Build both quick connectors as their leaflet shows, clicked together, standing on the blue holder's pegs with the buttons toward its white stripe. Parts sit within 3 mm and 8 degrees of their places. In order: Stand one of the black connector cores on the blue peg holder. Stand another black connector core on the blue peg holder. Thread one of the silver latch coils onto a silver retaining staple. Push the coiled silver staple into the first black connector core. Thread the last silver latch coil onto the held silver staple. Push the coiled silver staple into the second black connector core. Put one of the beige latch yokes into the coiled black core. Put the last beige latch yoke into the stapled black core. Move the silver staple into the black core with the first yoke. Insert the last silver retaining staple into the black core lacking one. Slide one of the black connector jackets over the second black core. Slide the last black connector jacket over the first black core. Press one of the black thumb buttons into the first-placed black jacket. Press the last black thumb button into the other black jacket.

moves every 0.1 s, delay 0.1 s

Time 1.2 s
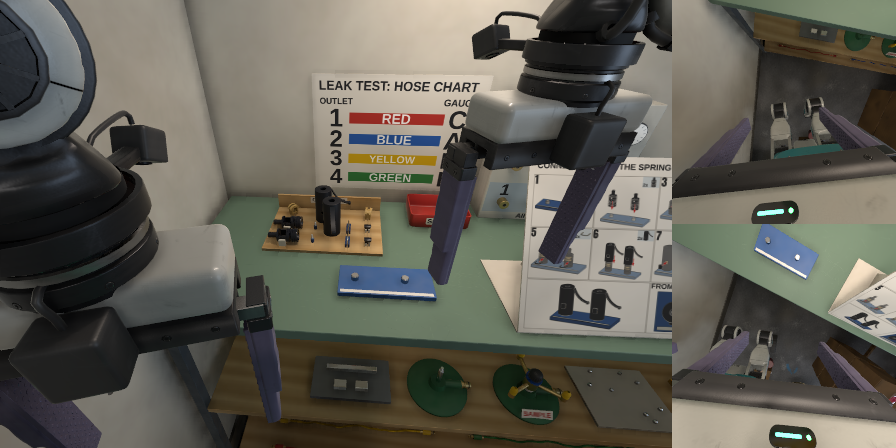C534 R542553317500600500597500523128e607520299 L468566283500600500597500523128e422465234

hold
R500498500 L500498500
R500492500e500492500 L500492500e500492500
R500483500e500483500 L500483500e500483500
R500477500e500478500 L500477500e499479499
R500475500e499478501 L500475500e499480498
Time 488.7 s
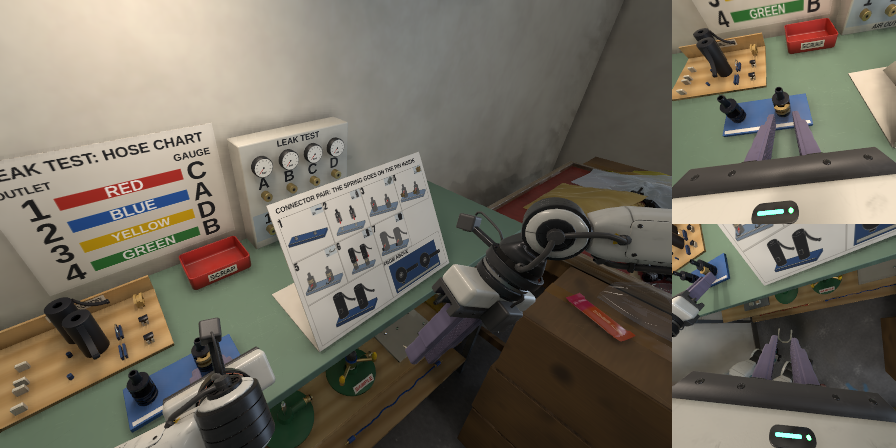C535 R533612320456590499586542529025e623536281 L446630326455567559580500560032e409594254

hold
L500500500500500500493
hold
L500500500500500500493
hold
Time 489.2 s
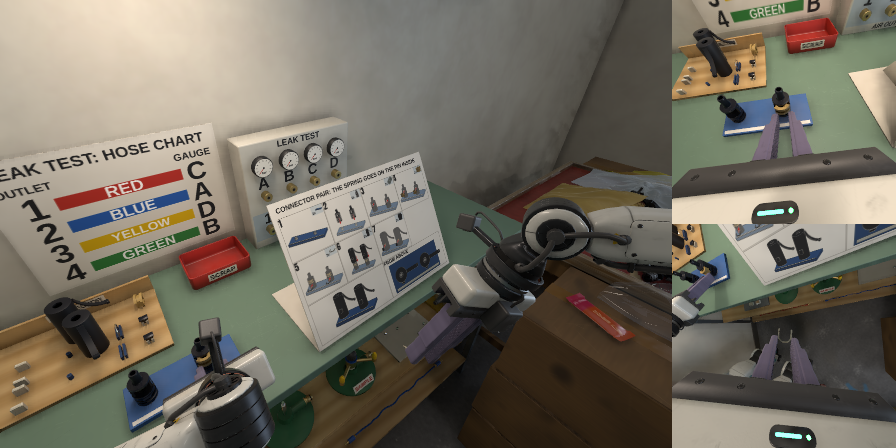C535 R533612320456590499586542529025e623536281 L446630326455567559580500560011e409594254

L500500500500500500496
hold
L499500500500500500497
L498500503e497496502
L496500505
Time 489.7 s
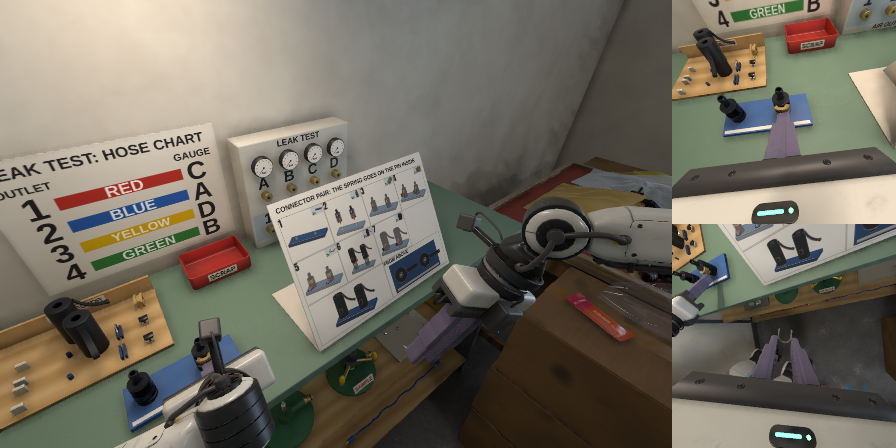C535 R533612320456590499586542529025e623536281 L445630326455567559580500560000e408593254

L496500505
L498501503
L499500503
L498500503
L497500504
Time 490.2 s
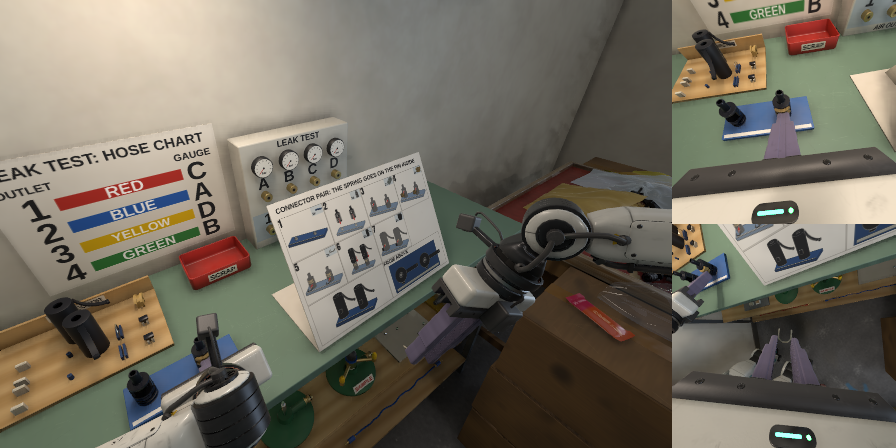C535 R533612320456590499586542529025e623536281 L444630328455567559580500560000e407593254

L496500505
L496500506
L495501506
hold
hold
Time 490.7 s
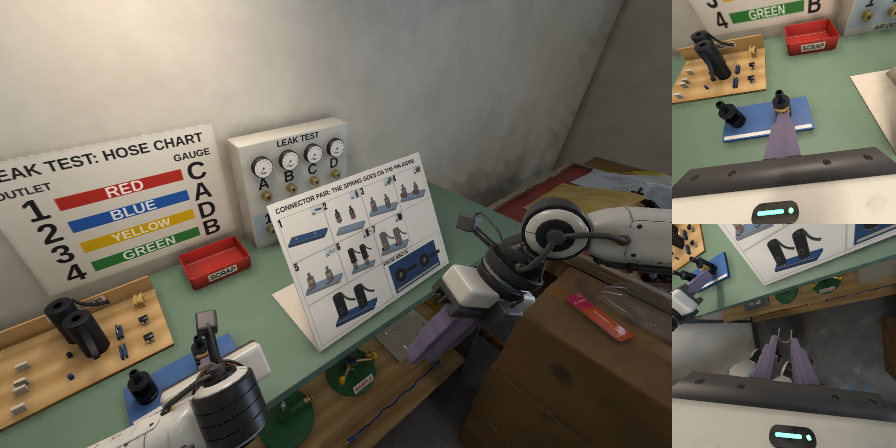C535 R533612320456590499586542529025e623536281 L443630329455567559580500560000e407592255

hold
hold
L501502498500500501531
L503501495501501501500
L503500496503501502500
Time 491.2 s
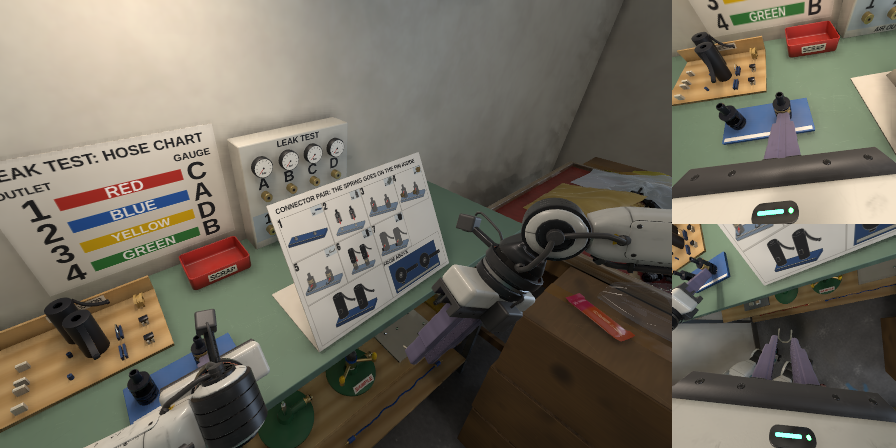C535 R533612321456590498586542529025e623536281 L443630329455566560580500560000e407593254

L501499498506500504500
L500499500508500506500
L500499501508500506500
L500498501507499505500
L500499500506499504500
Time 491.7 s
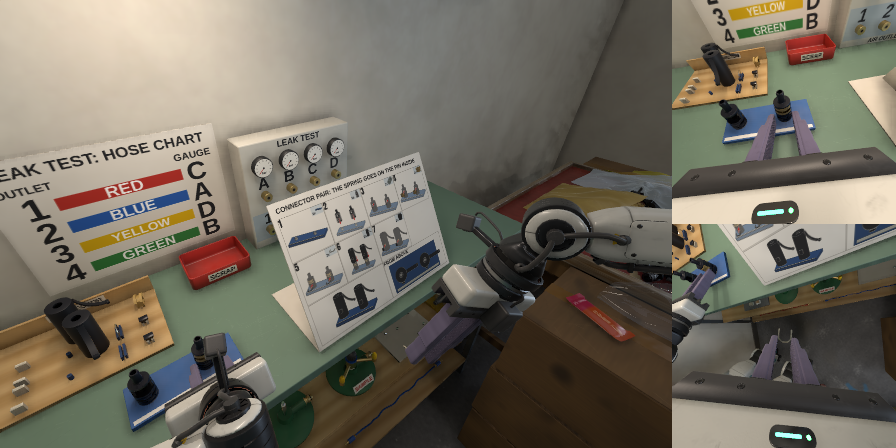C535 R533612320456590499586542529025e623536281 L444629328451556567580500559031e408594253

hold
hold
hold
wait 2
L498500503
L497500505500499500500
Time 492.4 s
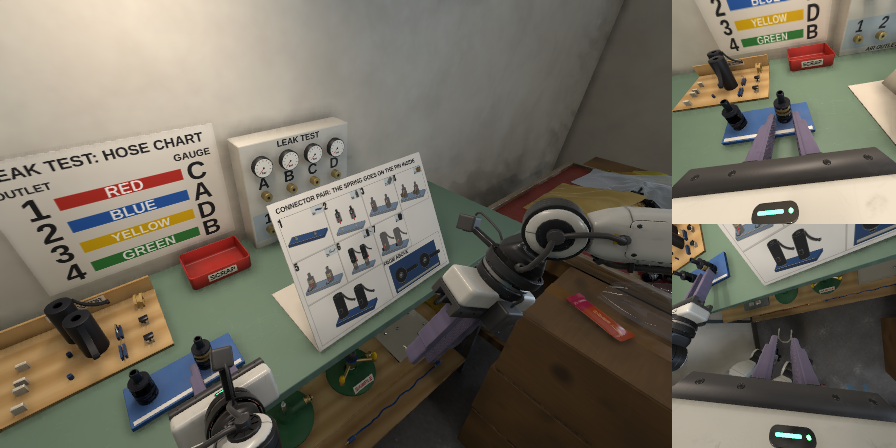C535 R533612320456590499586542529025e623536281 L444629328448550569580500560031e409595253

L497500505
L498500504
L498499503
L498499502
L498500501
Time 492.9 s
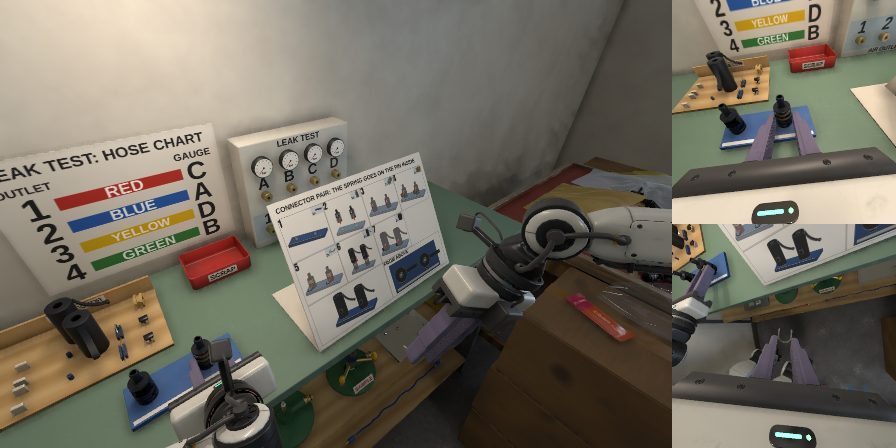C535 R533612320456590499586542529025e623536281 L442629330447550569579500561031e409595254

Le499497503
L500500500
L500500500500500500493
hold
hold
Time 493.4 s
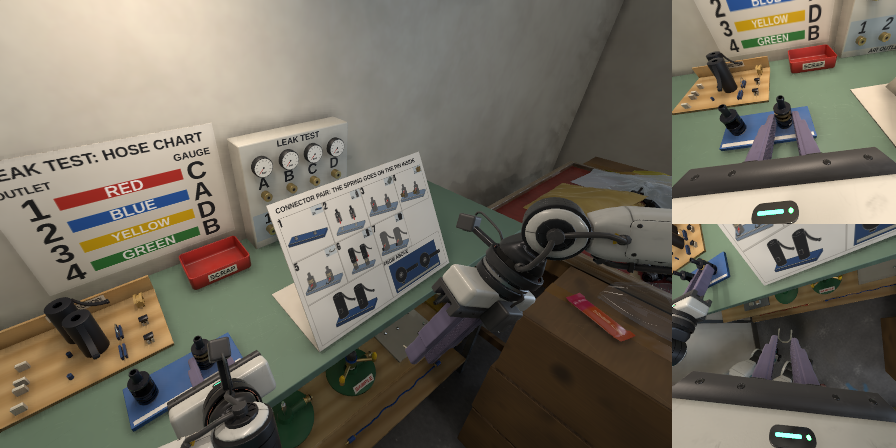C535 R533612320456590498586542529025e623536281 L442629331447550569579500561031e409594254

hold
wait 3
L501500499
L502500498
hold
hold
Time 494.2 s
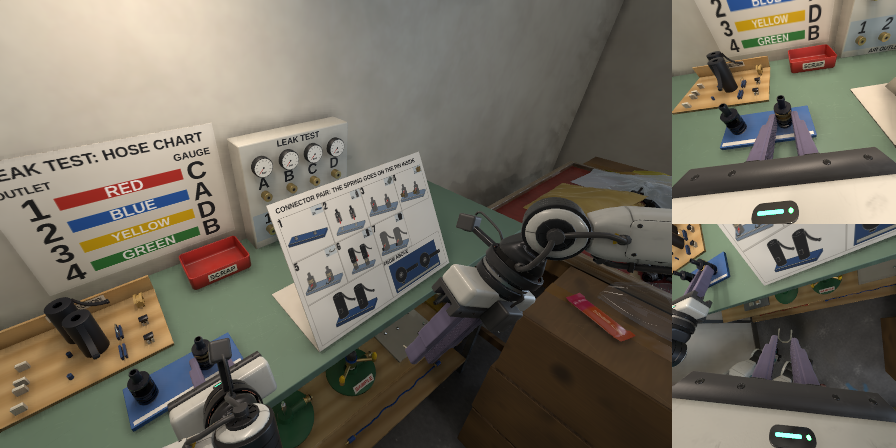C535 R533612320456590499586542529025e623536281 L442629330447550569579500561028e409594254

hold
hold
L501500499
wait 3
L501500499
hold
hold
L500501500
L499501502500500500514
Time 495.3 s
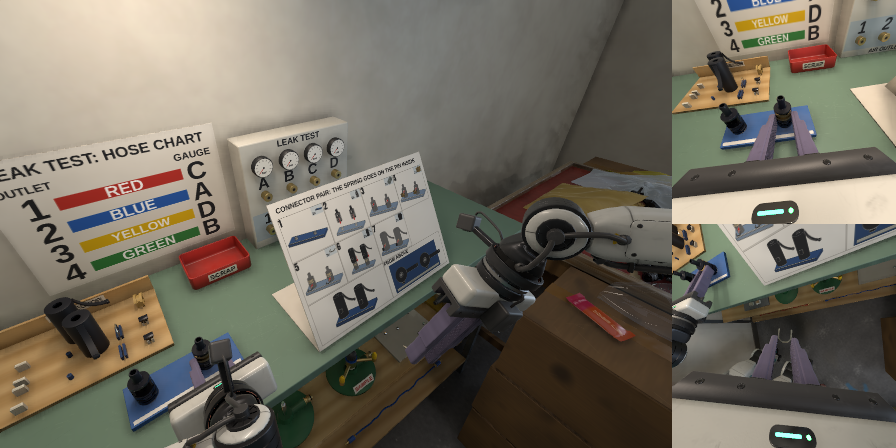C534 R529612320456590499586542529025e620536280 L439629330447550569579500561028e405594254

L499501502500500500507
L499500501
hold
hold
hold
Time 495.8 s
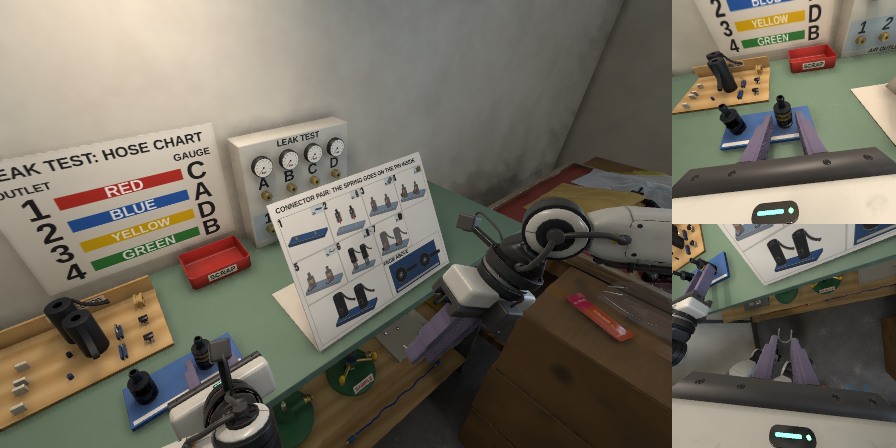C535 R533612320456590499586542529025e623536281 L442629330447550569579500561037e409594254

hold
hold
L505496494
L508490488
L505481485
L497474486
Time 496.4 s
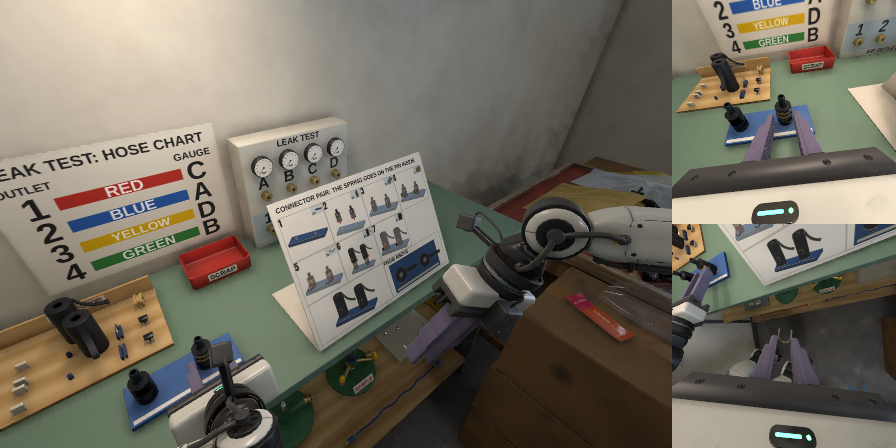C534 R529612320456590499586542529025e620536280 L441624326448550569580500561035e406594254

L481470485e480488497
L467469482
L460471482
L459474484
L466480488
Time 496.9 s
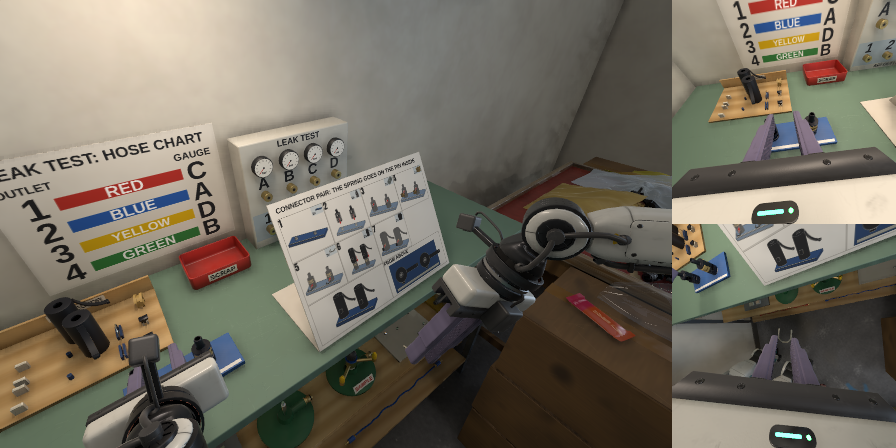C535 R533612320456590498586542529025e623536281 L428608317448550569580499560035e393586246

L476487491
L488494495
L496498499
hold
hold
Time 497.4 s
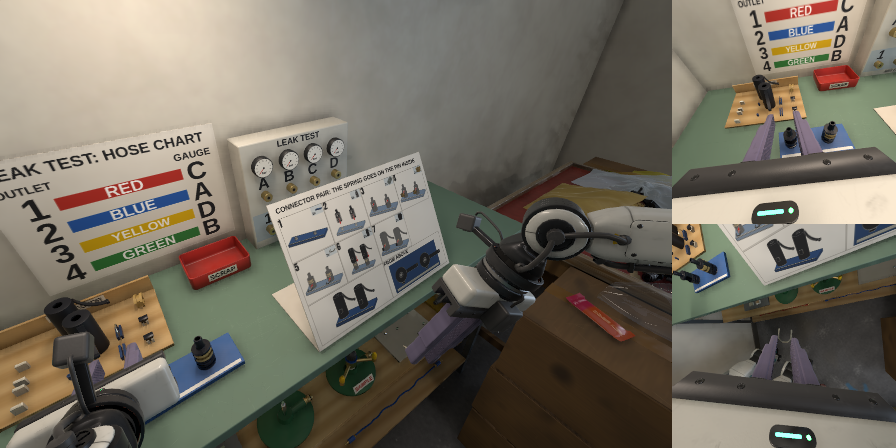C535 R533612320456590499586542529025e623536281 L421605314448550569579500561035e387583242

hold
B500500492
B500500479
R501500500 B500500464
B500500451
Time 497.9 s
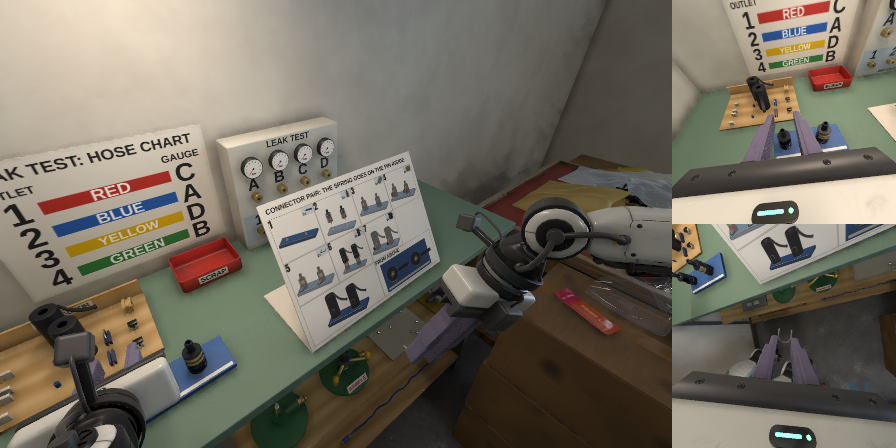C535 R534612320457590499586542527025e624536281 L423605316448550569580500560035e388584242

L501500501 B500500441
R501500500 B500500434
L501499500 B500500430
B500500429
L501500500 B500500432
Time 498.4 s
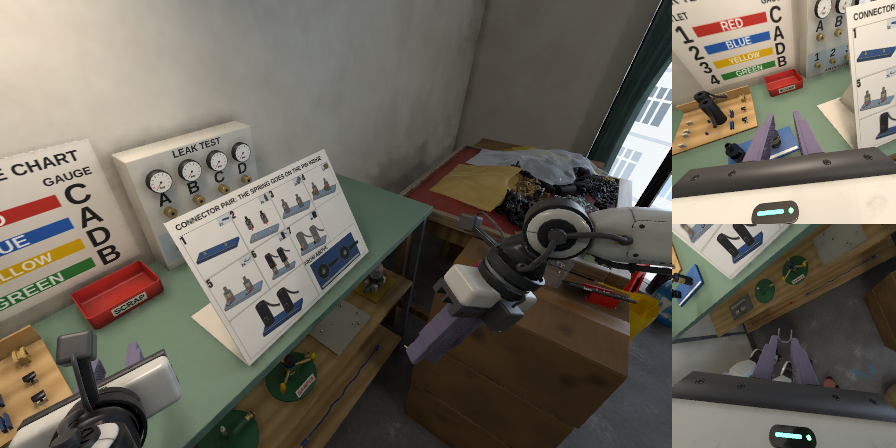C534 R536612317456590502588542523025e624535271 L424604319452550572583500555035e386583249

B500500438
B500500446
B500500458
L499500499 B500500472
R499500500 B500500486
